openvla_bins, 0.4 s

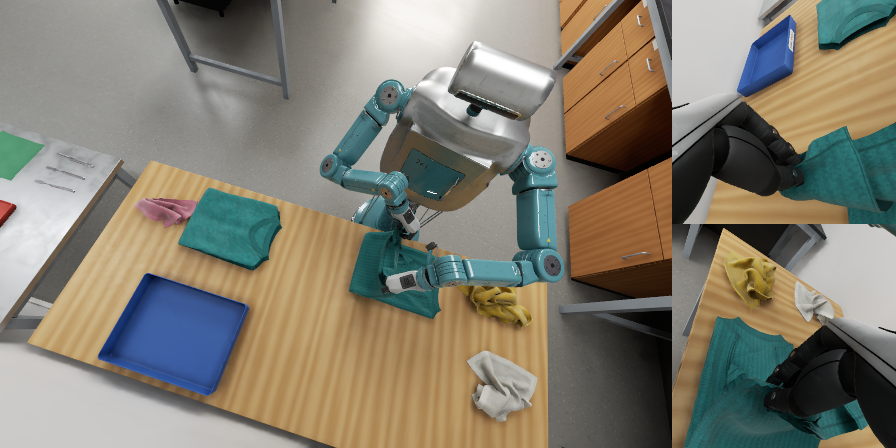R 235 23 941, -8 36 93, 69 69 -21, 2, tips 14 36 125, 22 52 126, 4 54 126. L 178 200 857, -7 36 93, 97 -20 15, 0, tips 14 -35 125, 21 -50 125, 4 -50 126. Base. Camera 1887, 7 -36 -93

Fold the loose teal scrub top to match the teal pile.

128 128 128 128 128 128 0 128 128 128 128 128 128 128 128 128 128 128 128 128 128 128 0 128 128 128 128 128 128 128 128 128 128 127 128
